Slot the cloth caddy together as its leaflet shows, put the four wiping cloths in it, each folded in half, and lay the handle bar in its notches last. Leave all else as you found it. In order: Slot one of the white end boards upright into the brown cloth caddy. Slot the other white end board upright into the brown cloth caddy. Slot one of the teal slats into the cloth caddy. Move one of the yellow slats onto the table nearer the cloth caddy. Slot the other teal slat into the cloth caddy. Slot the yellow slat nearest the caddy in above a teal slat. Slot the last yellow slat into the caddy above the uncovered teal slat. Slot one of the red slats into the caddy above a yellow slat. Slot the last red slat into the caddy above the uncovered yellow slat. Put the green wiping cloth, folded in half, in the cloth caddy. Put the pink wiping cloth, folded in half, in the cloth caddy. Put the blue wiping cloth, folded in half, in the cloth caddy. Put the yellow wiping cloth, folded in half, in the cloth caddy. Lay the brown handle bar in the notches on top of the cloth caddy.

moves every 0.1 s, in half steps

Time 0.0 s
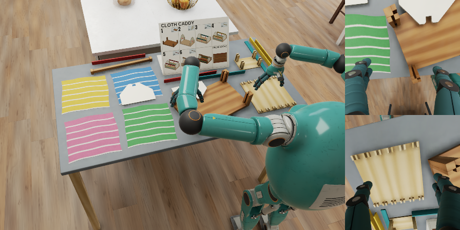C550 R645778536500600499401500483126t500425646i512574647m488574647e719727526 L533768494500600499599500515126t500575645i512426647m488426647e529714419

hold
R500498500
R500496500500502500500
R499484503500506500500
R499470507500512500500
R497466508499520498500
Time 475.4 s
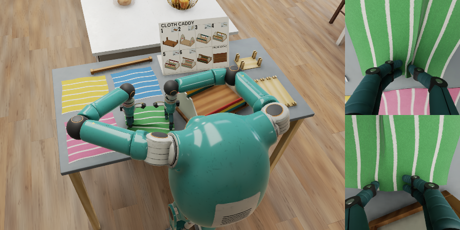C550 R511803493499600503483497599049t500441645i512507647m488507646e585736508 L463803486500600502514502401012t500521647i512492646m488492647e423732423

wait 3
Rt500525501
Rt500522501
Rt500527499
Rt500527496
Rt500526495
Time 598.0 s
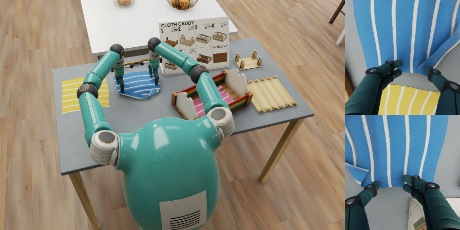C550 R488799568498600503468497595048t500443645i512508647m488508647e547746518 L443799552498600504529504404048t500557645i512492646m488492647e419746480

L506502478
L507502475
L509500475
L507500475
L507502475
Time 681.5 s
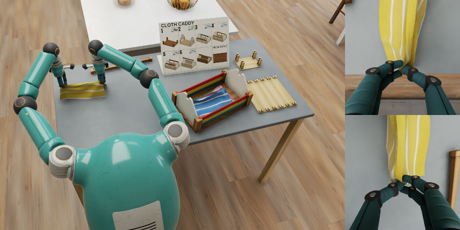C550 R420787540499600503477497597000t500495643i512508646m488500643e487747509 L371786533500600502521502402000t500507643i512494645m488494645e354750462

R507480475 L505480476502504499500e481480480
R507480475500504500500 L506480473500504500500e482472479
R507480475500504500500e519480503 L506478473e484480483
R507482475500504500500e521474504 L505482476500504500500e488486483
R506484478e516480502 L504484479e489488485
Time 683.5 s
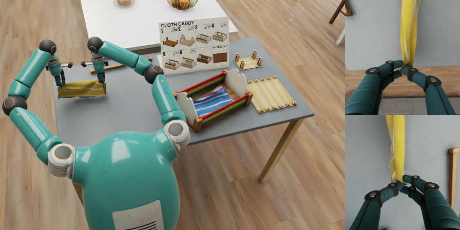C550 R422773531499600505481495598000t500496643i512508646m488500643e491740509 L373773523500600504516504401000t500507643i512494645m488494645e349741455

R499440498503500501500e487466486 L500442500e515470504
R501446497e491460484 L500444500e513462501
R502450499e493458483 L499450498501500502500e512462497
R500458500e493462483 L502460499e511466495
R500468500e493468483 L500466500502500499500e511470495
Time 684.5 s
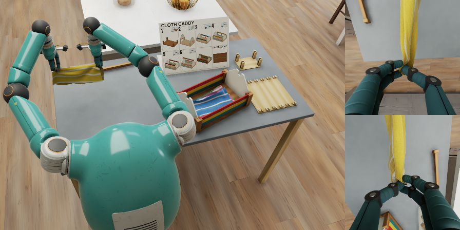C550 R422748531499600506481494598000t500496643i512508646m488500643e486718497 L373747523499600506516506402000t500507643i512494645m488494645e359721454

R500490504498500501500e478466455 L499492503e538474492
R500508504497500499500e479488467 L499510503497500499500e530496498
R499514503497500499500e488504488 L499514503497500499500
hold
hold
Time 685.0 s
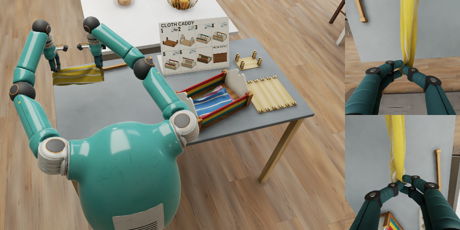C550 R422750531499600503481497598000t500496643i512508646m488500643e482715491 L373749524500600503516503401000t500507643i512494645m488494645e365720453

hold
hold
hold
hold
hold
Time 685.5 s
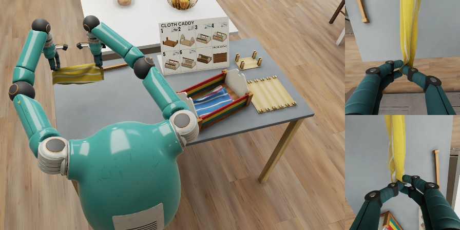C550 R422748531499600504481496598000t500496643i512508646m488500643e482715491 L373748524500600504516504401000t500507643i512494645m488494645e364719453

hold
hold
L500498500
hold
hold
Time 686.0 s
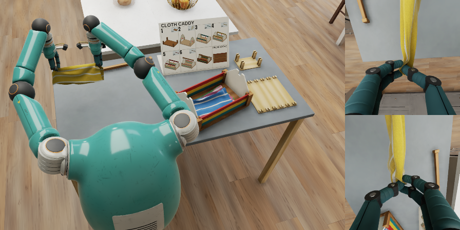C550 R422748531499600504481496598000t500496643i512508646m488500643e482714491 L373748524500600504516504401000t500507643i512494645m488494645e364719453

hold
hold
hold
hold
hold
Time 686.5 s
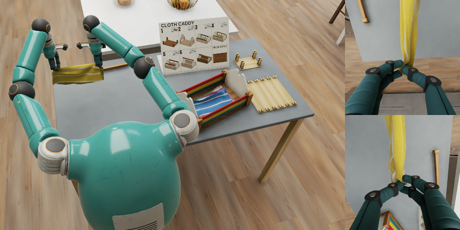C550 R422748531499600504481496598000t500496643i512508646m488500643e482714491 L373748524500600504516504401000t500507643i512494645m488494645e364719453

hold
hold
hold
hold
hold
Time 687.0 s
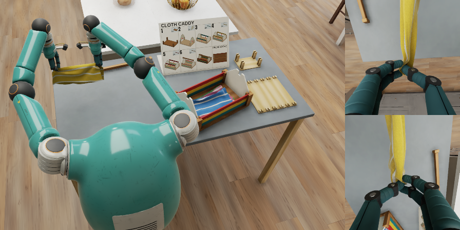C550 R422748531499600504481496598000t500496643i512508646m488500643e482714491 L373748524500600504516504401000t500507643i512494645m488494645e364719453

hold
R502498499 L502498499
R504498498 L506496498
R510494498500498500500 L514492492500498500500e493488494
R519492494 L525490487500496500500e489480490
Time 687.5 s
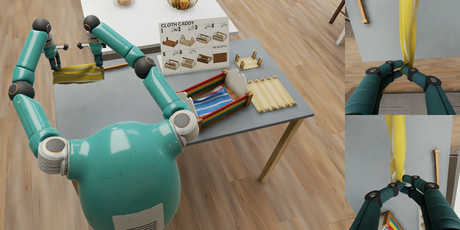C550 R423747531499600504480496598000t500496643i512508646m488500643e484715492 L374747523500600504517504402000t500507643i512494645m488494645e364718453

R531488491500496500500e543502523 L533484481500496500500e489480490
R539486490500494500500e552498525 L541484478499494498500e491482493
R543484488499494498500e553494523 L545482478499494498500e492480492
R540482487497494499500e552490519 L545480478500494500500e497476493
R540482487498494501500e550488515 L542482475498494501500e497474493
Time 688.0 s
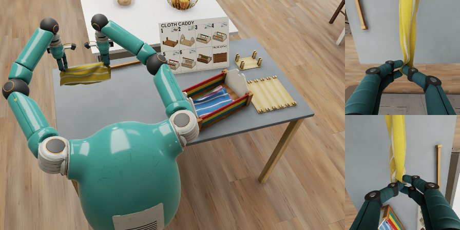C550 R433743529499600504475496597000t500495643i512508646m488500643e497714498 L385743517499600504522504403000t500507643i512494645m488494645e361712450

R540482487498494501500e551484513 L544480476499494498500e499472494
R543484488499494498500e550482509 L544482476499494498500e501472493
R543484488499494498500e549480507 L542484477500494500500e504472494
R541482489498494501500e550478505 L542482477500494500500e506468493
R541484489498494501500e549478503 L544484476499494498500e507468495
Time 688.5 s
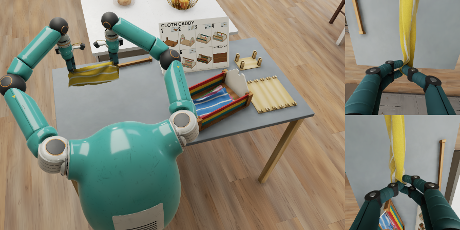C550 R445738526498600504470496595000t500495643i512508646m488500643e511709500 L397738511499600504528504404000t500507643i512494645m488494645e362704448

R540486487500494500500e548478501 L544484476499494498500e509468496
R542486486500494500500e549476498 L545484478500494500500e511466495
R543486488498492501500e550474496 L544484476500494500500e511466495
R543486488498492501500e548474495 L544486476499492498500e513474499
R543486488499494498500e547474493 L544486476499492498500
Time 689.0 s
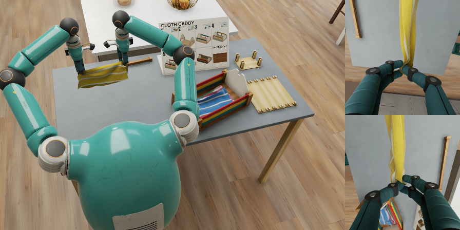C550 R456735522498600503463496593000t500495643i512508646m488500643e525703500 L410734505499600503534503406000t500507643i512494645m488494645e365696447

R540486487499494498500e545472489 L544486476500494500500
R540488487500494500500e546472486 L544486476500494500500
R543484488500494500500e547470482 L545484478500494500500
R543486488498494501500e545474483 L545486478497494499500
R543486488498494501500e544474481 L544486476497494499500
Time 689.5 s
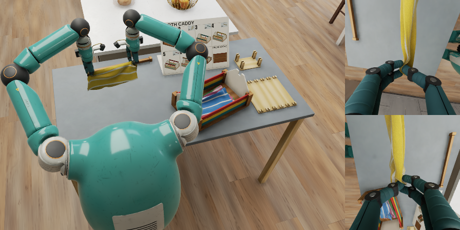C550 R468731519498600504458496591000t500496643i512508646m488500643e538695496 L422730499499600503540503408000t500507643i512494645m488494645e369692449

R541490489500494500500e545476478 L544490476500494500500
R542488486500494500500 L544486476502494499500
R544492485499494498500 L546492476499494498500
R543494488499494498500 L547494478497494499500
R543494488498494501500 L547494478500494500500
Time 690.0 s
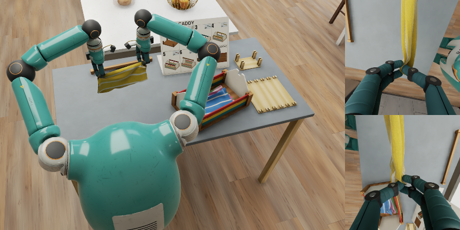C550 R479728516498600503453496588000t500496643i512508646m488500643e549692492 L434727493499600503544503410000t500507643i512494645m488494645e375689451

R544496485498492501500 L547496478500494500500
R544496485499492498500 L546494476500494500500
R544494485499494498500 L546494476500494500500
R542496486500494500500 L547496478499494498500
R543496488500494500500 L547496478497494499500
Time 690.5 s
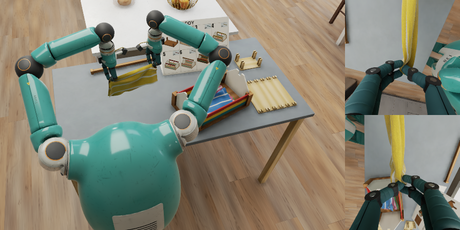C550 R492727512498600503447497585000t500496643i512508646m488500643e560693487 L448726486499600503550503414000t500507643i512494645m488494645e383686453

R543496488499494498500 L546496476498494501500
R542496486499494498500 L544494476500494500500
R535496489500494500500 L540496481500494500500
R525496492500496500500 L530496485
R514498496 L518498490499498498500
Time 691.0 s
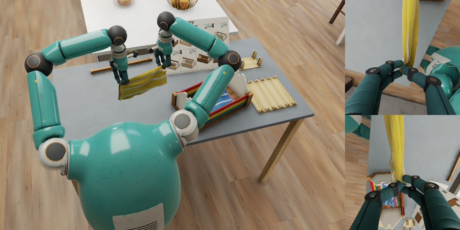C550 R502726509498600503443497582000t500496643i512508646m488500643e569694482 L459725480498600502554502416000t500507643i512494645m488494645e391683455

R506500499 L507498497
L502500499
hold
hold
hold
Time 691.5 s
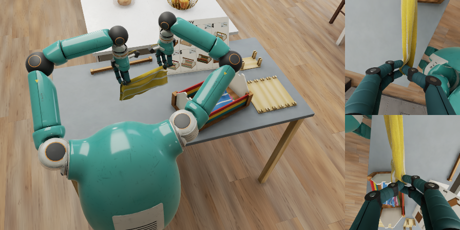C550 R503726509498600502443497582000t500496643i512508646m488500643e569694481 L460725480499600502555502416000t500507643i512494645m488494645e392683455

hold
hold
hold
hold
hold
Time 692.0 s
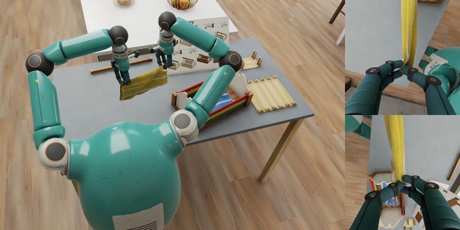C550 R503726509498600502443497582000t500496643i512508646m488500643e569694481 L460725480499600502555502416000t500507643i512494645m488494645e392683455

hold
hold
hold
hold
hold
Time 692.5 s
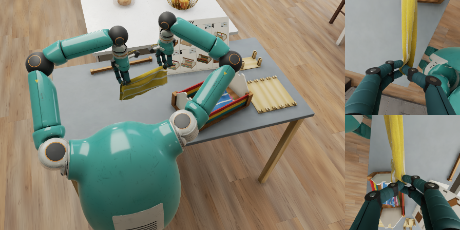C550 R503726509498600502443497582000t500496643i512508646m488500643e569694481 L460725480499600502555502416000t500507643i512494645m488494645e392683455

hold
hold
hold
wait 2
B500497500
B499493500
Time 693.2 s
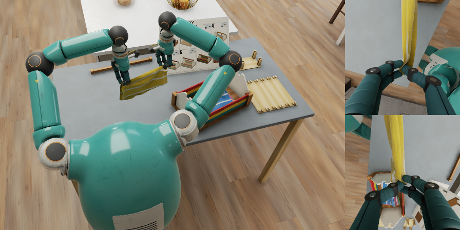C550 R503726509499600502443497582000t500496643i512508646m488500643e570694482 L460725480500600502555502416000t500507643i512494645m488494645e392683455

L503500501501500502500 B498490500
B498486499
B498483499
B497480500
B496477500
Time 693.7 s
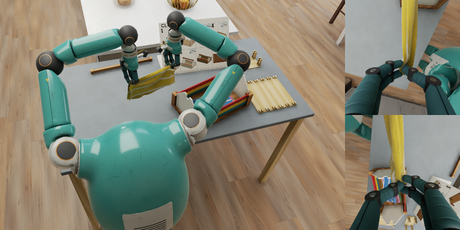C550 R512726511499600502443497582000t500496643i512508646m488500643e578694483 L470725482499600502555502416000t500507643i512494645m488494645e401683456

B496474499
B496472499
B496469499
B496467499
B495466499
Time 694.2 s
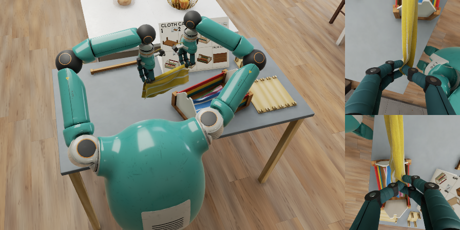C550 R530726513498600502443497582000t500496643i512508646m488500643e594694485 L487725484499600502554502416000t500507643i512494645m488494645e417683459

B495465499
B494463499
B494462499
B495462499
B495462499
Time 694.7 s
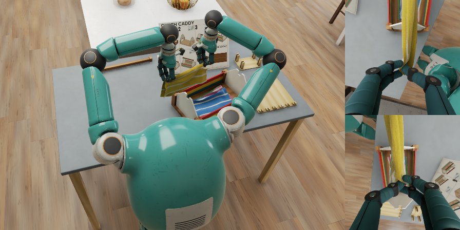C550 R551726516498600502443497582000t500496643i512508646m488500643e615694487 L508725487499600502554503416000t500507643i512494645m488494645e437683462

R498500501 B494462499
B494462499
B495463499
B495465499
B495466499
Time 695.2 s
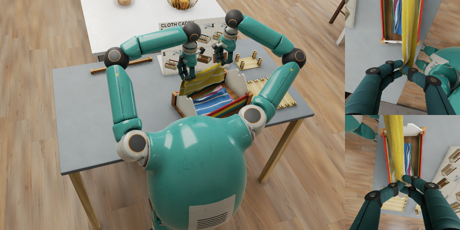C550 R572726519498600502444497583000t500496643i512508646m488500643e636694490 L529725490499600502554502416000t500507643i512494645m488494645e458683465

R497500499500498500500 B495468499
B496470499
B496472499
B497475499
B497478500
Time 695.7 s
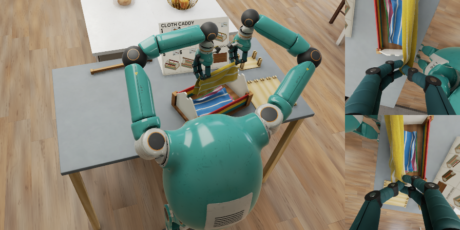C550 R587726521498600502443497582000t500496643i512508646m488500643e653694492 L544725492499600502554503416000t500507643i512494645m488494645e475683468

B497481500
B497484500
B498488499
B499491499
B500494500
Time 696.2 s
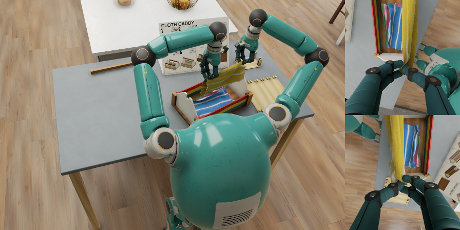C550 R595726522498600502443497582000t500496643i512508646m488500643e661694493 L552725493499600502553503415000t500507643i512494645m488494645e483683469

hold
hold
hold
hold
hold
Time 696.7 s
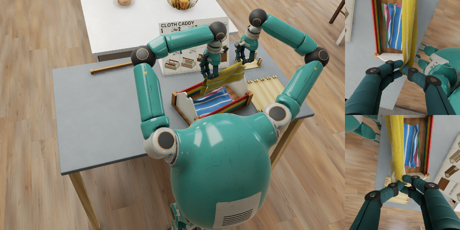C550 R595726522498600502443497582000t500496643i512508646m488500643e661694493 L552725493499600502553502416000t500507643i512494645m488494645e484683469

R501500502
hold
hold
hold
hold
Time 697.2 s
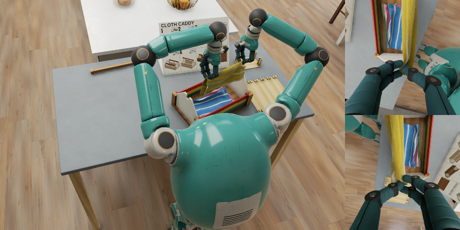C550 R595726522498600502443497582000t500496643i512508646m488500643e661694493 L552725494499600502553502416000t500507643i512494645m488494645e484683469

hold
hold
hold
hold
hold
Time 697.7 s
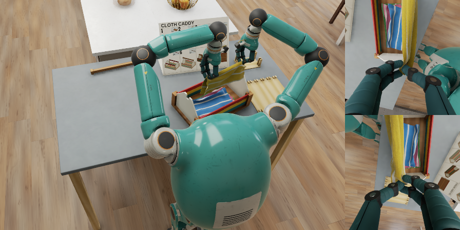C550 R595726522498600502443497582000t500496643i512508646m488500643e661694493 L552725494499600502553502416000t500507643i512494645m488494645e484683469

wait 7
L500502500
R500504500 L501504502
R501510502 L500514504
R502518504 L500524504
R501526506 L501532506
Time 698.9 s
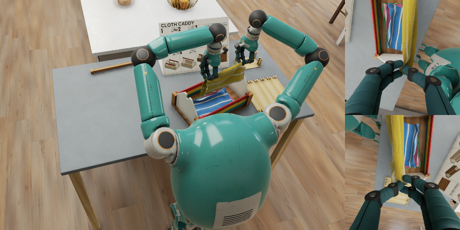C550 R595728523498600502443497582000t500496643i512508646m488500643e662695493 L552728494499600502553502416000t500507643i512494645m488494645e483684470

R501530506500502500500 L501536508
R501534506 L500538511
R502534506 L500538509
R503534507 L501538508
R501534508500502500500 L501538508
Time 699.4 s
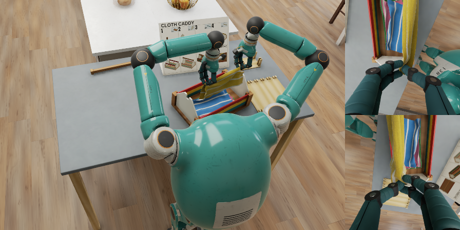C550 R596737524498600502444497583000t500496643i512508646m488500643e663698493 L552738497499600502553502415000t500507643i512494645m488494645e482690473

R501534506 L502540510
R501534506 L500540511
R502534506 L501538506
R502536504 L502538506
R503536501498500501500 L503540503
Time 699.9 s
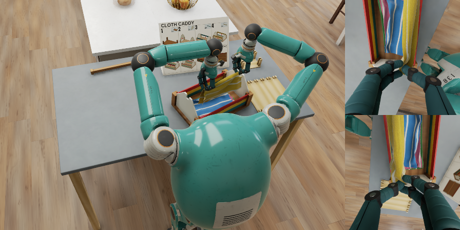C550 R596747526498600502445497583000t500496643i512508646m488500643e665702494 L553749499499600502553502415000t500507643i512494645m488494645e482695475

R503534501 L503540501
R504534500 L502540499
R504534498 L504538498e502514506
R504534498499502498500 L506538498e504514505
R506534498 L504540498498500501500e502518506
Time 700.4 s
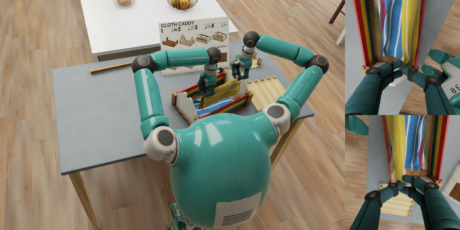C550 R597756526499600501445498584000t500496643i512508646m488500643e666705494 L554760499499600502553502415000t500507643i512494645m488494645e483700477

R506534493 L505538496
R507532491 L505538491
R507524491 L505532491499502498500
R503518492497500499500 L506524493
R502510495 L502514495
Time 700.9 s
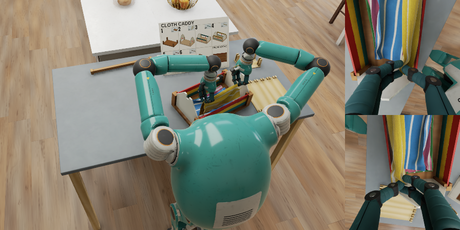C550 R598763524499600501446499584000t500496643i512508646m488500643e668707493 L555768497499600501553501415000t500507643i512494645m488494645e483705478

L501508497
hold
R500500500
hold
hold
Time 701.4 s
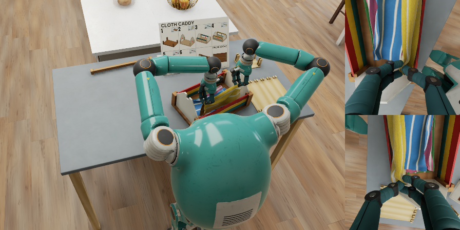C550 R599764523499600500446500584000t500496643i512508646m488500643e668707493 L555770497499600501553501415000t500507643i512494645m488494645e483706479

hold
hold
hold
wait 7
R500502500
R500504500 L500502500
